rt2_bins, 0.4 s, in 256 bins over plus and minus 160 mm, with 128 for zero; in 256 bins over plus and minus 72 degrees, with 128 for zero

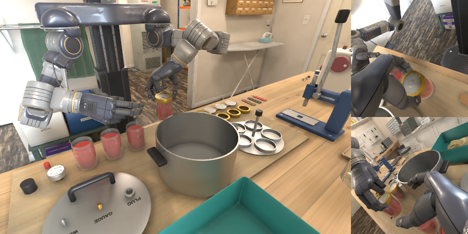R 443 -105 189, -25 90 -34, 96 27 0, 80, tips 15 -1 125, 24 94 125, 7 94 125, -10 40 66, -22 39 59. L 420 33 174, 0 2 -100, 57 82 1, 57, tips 15 -10 124, 24 -82 125, 6 -82 125, -10 -42 56, -22 -42 51. Base. Camera 966 -279 450, -72 48 -50, 55 83 0

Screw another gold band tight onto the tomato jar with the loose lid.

0 122 194 121 128 128 128 43 128 128 128 128 128 128 128 128 128 128 128 128 128 128 128 129 129 158 128 128 187 143 128 128 128 128 128 128 128 128 128 128 128 128 128 128 128 128 128 128
